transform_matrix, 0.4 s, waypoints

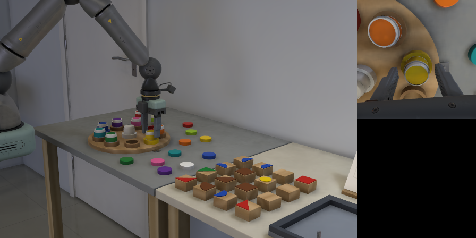R 469 -276 53, 0 0 -100, 0 -100 0, 58. Camera -478 -1511 522, 63 73 -26, 75 -66 0
matrix: 1.000 0.001 -0.003 0.469 0.001 -1.000 0.000 -0.276 -0.003 0.000 -1.000 0.053; gripper: 0.058

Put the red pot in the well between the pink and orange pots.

matrix: 1.000 0.001 -0.002 0.489 0.001 -1.000 -0.001 -0.242 -0.002 0.001 -1.000 0.089
